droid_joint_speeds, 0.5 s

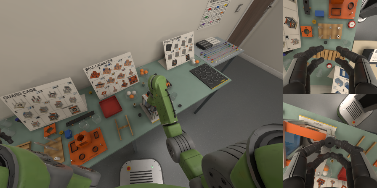R joints -13 -15 60 69 117 151 -6, 465 -107 171, 0 0 -100, -72 70 0, 20, tips 19 -19 147, 18 18 147, -18 7 143, -18 -5 143. L joints 70 -5 87 35 70 -160 27, 232 617 284, 0 -1 -100, -89 -46 0, 30, tips 18 23 146, 18 -23 147, -18 -23 147, -18 23 146. Torso joints 821. Base. Camera 104 -3 838, 58 -4 -81, -6 -100 0

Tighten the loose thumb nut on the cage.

[0.10, 0.00, 0.00, 0.00, 0.01, -0.01, 2.09, 0.95, -0.001, -0.005, 0.003, 0.000, 0.006, 0.004, 0.000, 0.006, 0.004, 0.000, -0.007, 0.005, 0.00, -0.01, 0.00, 0.00, 0.00, 0.00, 0.00, 0.76, 0.000, 0.000, 0.000, 0.000, 0.000, 0.000, 0.000, 0.000, 0.000, 0.000, 0.000, 0.000, 0.001, 0.000, 0.000, 0.000]
